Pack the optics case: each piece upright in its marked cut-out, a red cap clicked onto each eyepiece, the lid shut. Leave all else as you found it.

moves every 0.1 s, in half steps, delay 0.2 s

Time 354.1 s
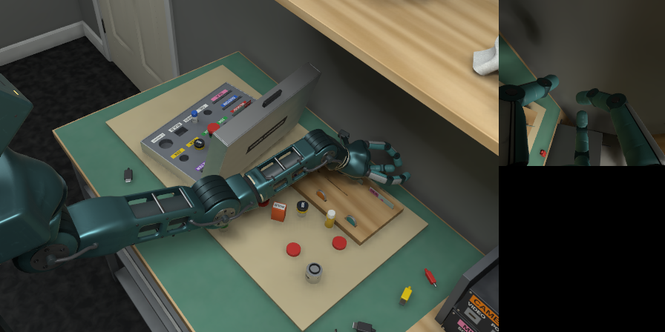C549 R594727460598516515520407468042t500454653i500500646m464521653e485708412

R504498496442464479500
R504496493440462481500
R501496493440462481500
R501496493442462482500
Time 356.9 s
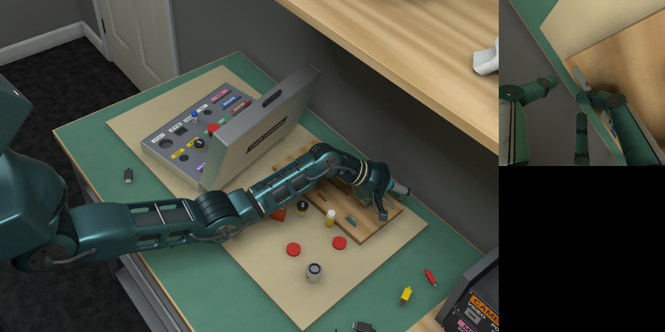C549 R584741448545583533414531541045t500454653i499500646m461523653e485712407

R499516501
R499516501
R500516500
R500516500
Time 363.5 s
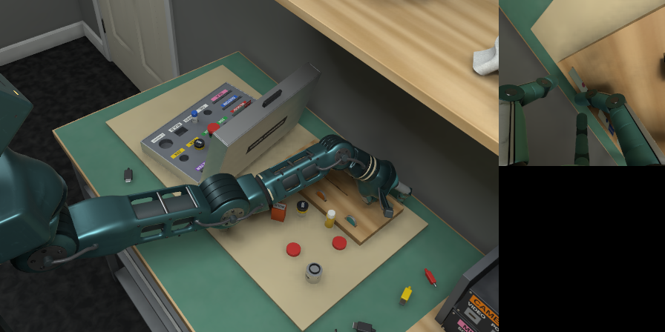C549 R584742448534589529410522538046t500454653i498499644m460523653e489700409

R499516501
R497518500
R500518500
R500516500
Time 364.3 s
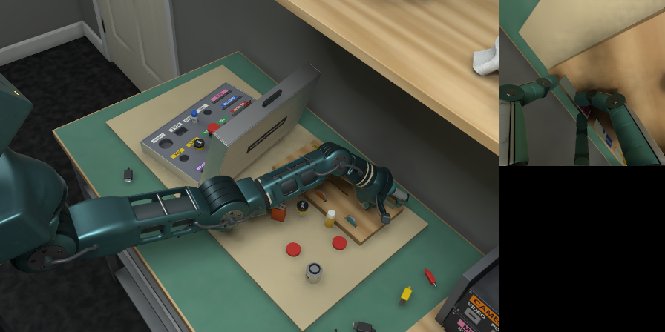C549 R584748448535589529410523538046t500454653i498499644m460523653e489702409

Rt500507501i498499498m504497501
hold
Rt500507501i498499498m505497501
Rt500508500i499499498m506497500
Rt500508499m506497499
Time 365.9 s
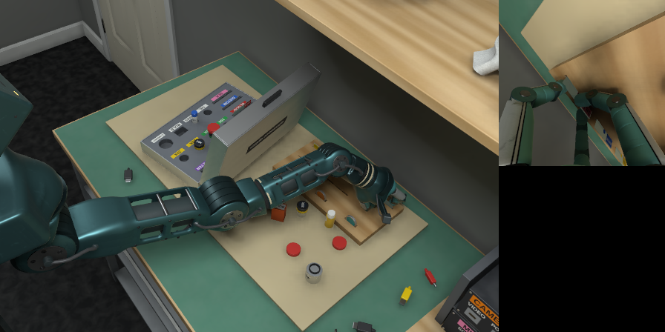C549 R584747448535589529410523537027t500471653i499499644m470517653e489701408

Rt500510496m504498500
Rt500508496i499500500m504498500
Rt500506497i498499499
Rt500504497i498499498
Rt500503498i496498497
Rt500502499i495497496
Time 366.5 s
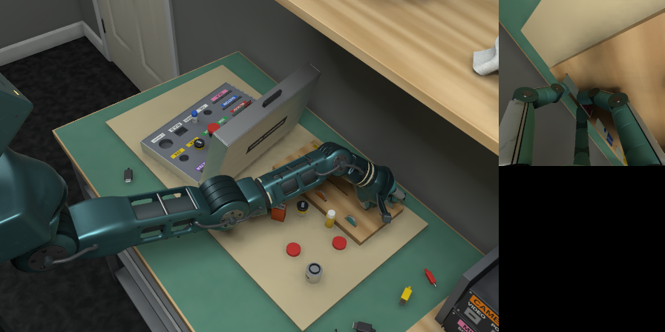C549 R584747449535589530410523538022t500473652i500500645m473516654e489701409

R497506497t500501500i494497495
Rt500501501
hold
R497504497t500502501
R499502499
hold
Rt500501498i500500501
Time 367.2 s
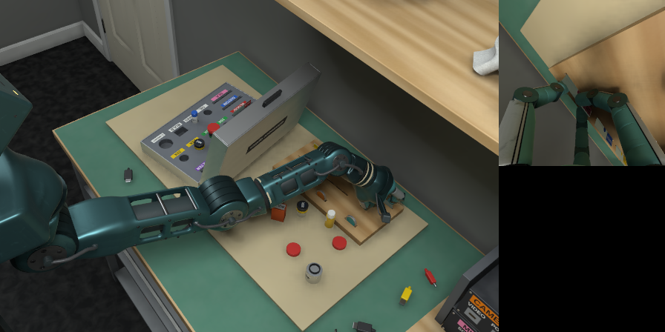C549 R584747449535589530410523538024t500472654i499499643m473516654e489701409

Rt500498498
hold
Rt500500498i499499501
Rt500503499i499499500
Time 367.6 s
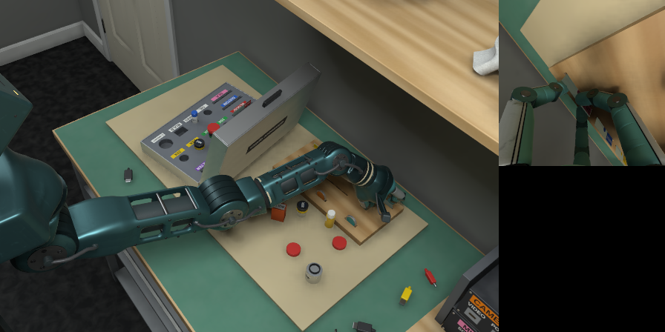C549 R584747449535589529410523538024t500470652i499499644m474515654e489701409

Rt500506499m502499500
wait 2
R500502497t500502501i500500499
R500500497t500503501
Rt500505500
R499498499t500506499i500500499
Rt500506498i499499498
R499500499t500504498m501499500
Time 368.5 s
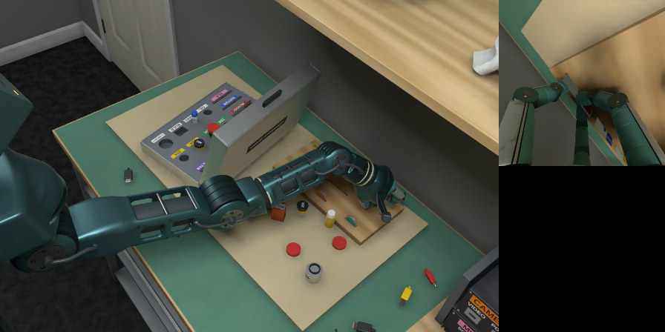C549 R584747448535589529410523537021t500473654i499500644m475515654e489701409

Rt500502498i498499499
Rt500500498i498499499
Rt500500498i497498500m506496498
Rm507496498
Rt500502499
Rt500505499
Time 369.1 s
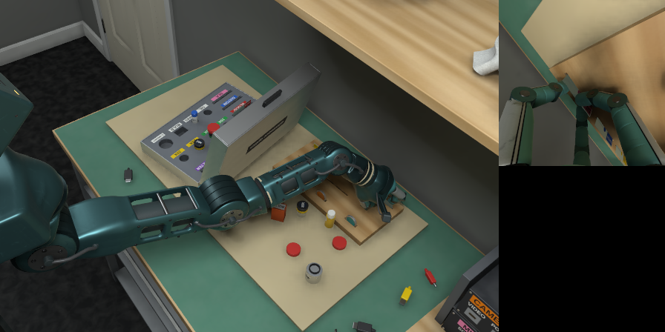C549 R584747448535589529410523538021t500471652i499499644m477513654e489701409

Rt500506500
Ri498499498
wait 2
Rt500500499i500500499
hold
Rt500501498i499499499
Rt500503498
Rt500505498i498499499
Rt500506499i500500502
Rt500507499i501501502
Rt500506500i502501502
Ri503502502
hold
Ri502501500
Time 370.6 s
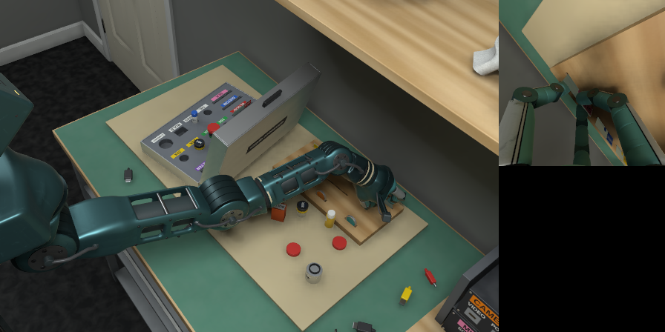C549 R584747448535589529410523538019t500474653i502501646m478513654e489701409

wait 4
R500500500
R501500501
hold
hold
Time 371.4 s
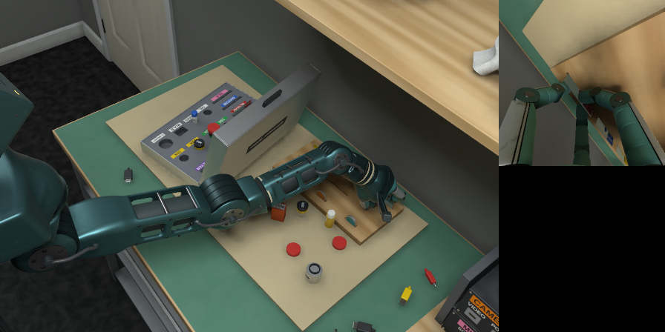C549 R584747449535589529410523538018t500475653i503502646m479512653e489700409

Rt500495499i498499499
Rt500496499
Rt500496499
Ri498499499
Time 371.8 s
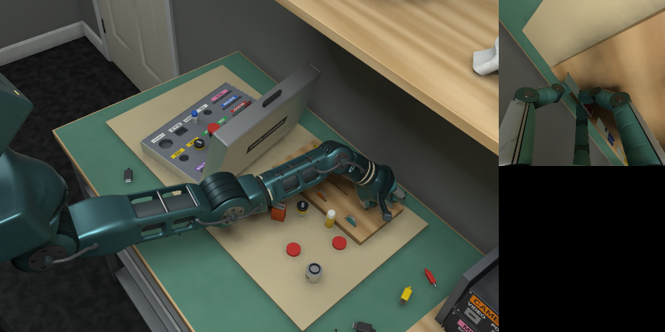C549 R584747449535589529410523538019t500472652i502501646m480512653e489699409

Rt500500501i497498499
R501500501t500501501i496498499
R503500503
Rt500501500
Rt500502500i496498497
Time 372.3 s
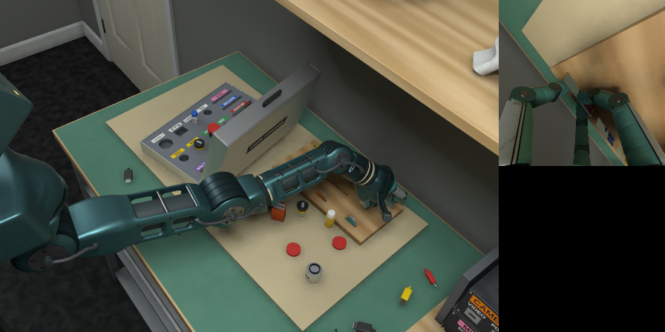C549 R584747449535589529410523538018t500472652i501501646m480512653e490698409

Rt500503500
Rt500504499
Rt500504501i495497497m503498500
Ri495497498
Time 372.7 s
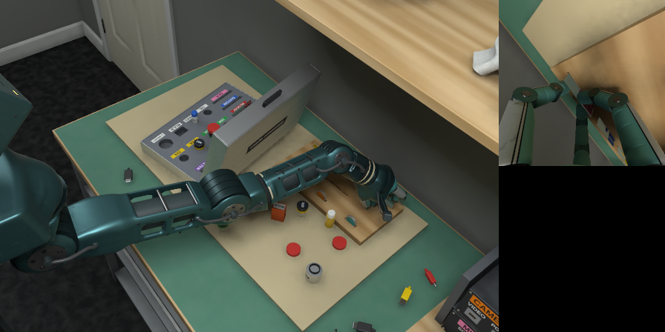C549 R585747449535589529410523538018t500473653i501501646m480512653e490697409

Ri496498498
hold
Rm503498500
Rt500501500
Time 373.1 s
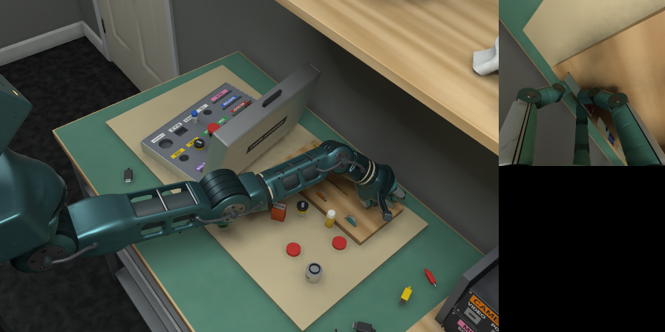C549 R585747449535589529410523538017t500475654i501501647m480512654e490697409

Rm503499500
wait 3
R500500500
R499498499
hold
R500496500
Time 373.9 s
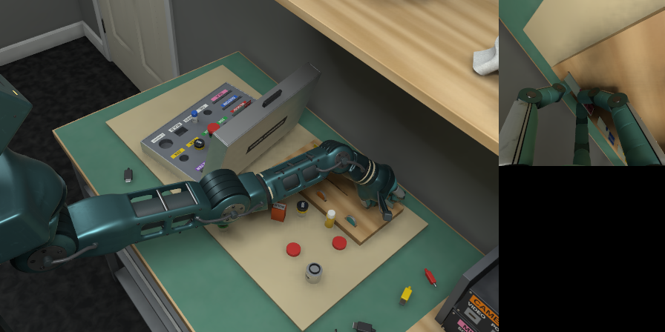C549 R585746449535589529410523538017t500474654i501501647m480511655e490698409

hold
R500496500
R500496500t500502500i496498498m503498500
R500496500
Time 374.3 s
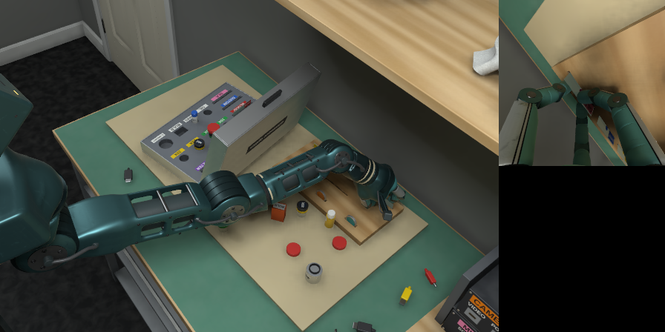C549 R584746449535589529410523538016t500475654i501501647m480511655e490698409

R500494500
R500492500
hold
hold
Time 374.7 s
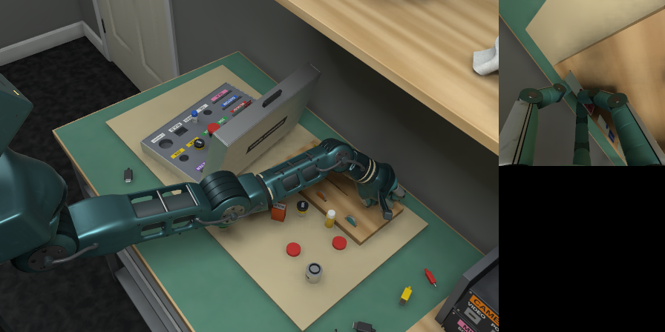C549 R584745449535589529410523538016t500475655i501501647m481511656e490699409

hold
R500496500
R500492500
R500488500
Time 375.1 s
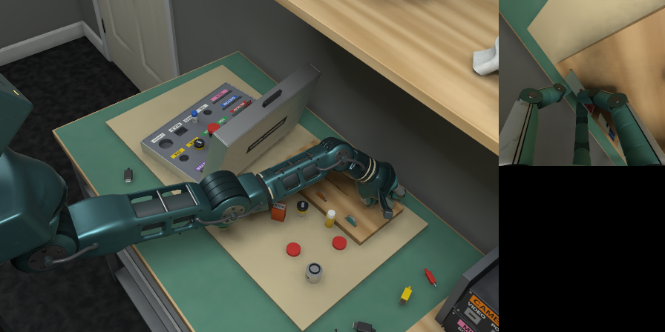C549 R584744449535589529410523538016t500475655i501501647m481511656e490698409

R500488500
R500484500
R500484500
R500488500
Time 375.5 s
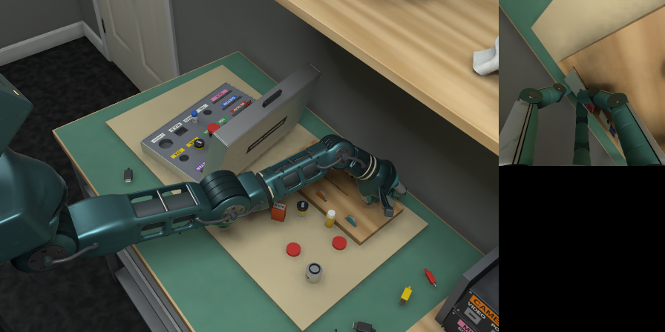C549 R584742449535589529410523538016t500475655i501501647m481511656e490698409

hold
hold
hold
R496486507510508504500
R489472517521518510500
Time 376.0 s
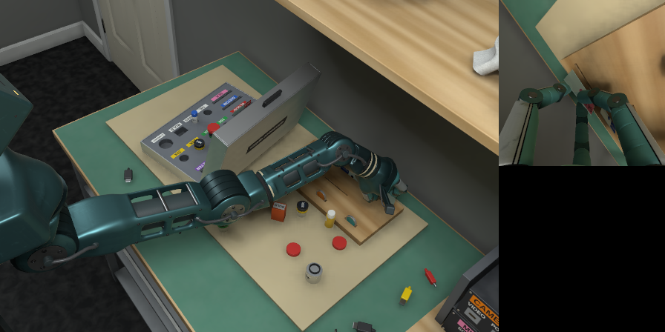C549 R585740449535589529410523538016t500475655i501501647m481511656e490698409

R482456527531530517500
R476448533537536522500
R473438538541542524500
R469436540544544527500
